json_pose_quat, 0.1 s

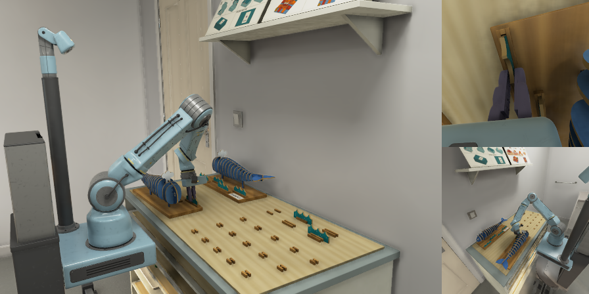R 442 162 851, 0 -22 -97, -100 -6 1, 7. Base. Camera -175 -1197 1362, 48 85 -19, 87 -50 -2
{"arm": {"position": [0.442, 0.162, 0.851], "rotation": [0.081, 0.723, -0.682, 0.078], "gripper": 0.007}, "base": [0.000, 0.000, 0.000]}

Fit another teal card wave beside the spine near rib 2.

{"arm": {"position": [0.441, 0.162, 0.852], "rotation": [0.083, 0.723, -0.682, 0.076], "gripper": 0.020}}
